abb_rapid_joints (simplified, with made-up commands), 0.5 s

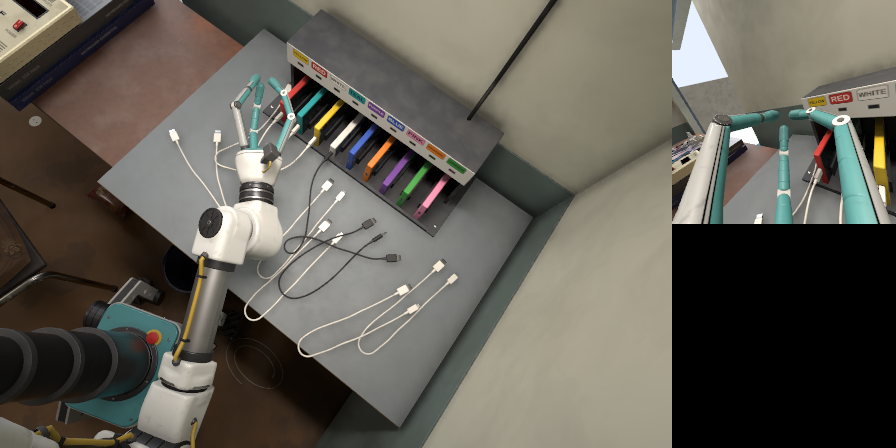R joints -13 18 1 116 74 -15 85, 611 -223 176, 94 33 7, 26 -59 -76, 18, tips 0 -15 199, 14 8 199, -13 8 199. Torso joints 465. Base. Camera 180 -464 841, 32 3 -95, 33 -94 8
MoveAbsJ [-12.9,17.5,0.5,116.1,74.4,-14.6,84.6], v10, fine, tool0;
g_MoveTo 18.2;
Set_thumb [0.0,-15.4,199.3];
Set_index [13.6,7.6,199.4];
Set_middle [-13.4,7.7,199.4];
Set_torso [464.6];
Set_base [0.0,0.0,0.0];

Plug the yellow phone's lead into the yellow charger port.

MoveAbsJ [-11.7,15.3,1.3,122.4,46.1,-34.1,92.9], v60, fine, tool0;
g_MoveTo 17.8;
Set_thumb [0.0,-15.8,199.4];
Set_index [13.6,7.2,199.5];
Set_middle [-13.7,7.8,199.6];
Set_base [0.0,0.1,0.0];
